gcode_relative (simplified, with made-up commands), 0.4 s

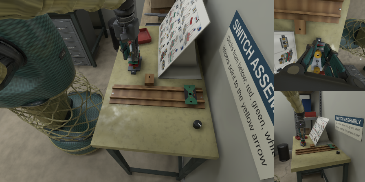R 544 -48 109, 0 0 -100, -96 26 0, 22. Camera 642 -550 521, -11 59 -80, 99 7 -8

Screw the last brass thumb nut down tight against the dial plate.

G91 G1 X-9.7 Y9.4 Z-0.4 A-0.2 B-0.3 C-47.7 S14.4
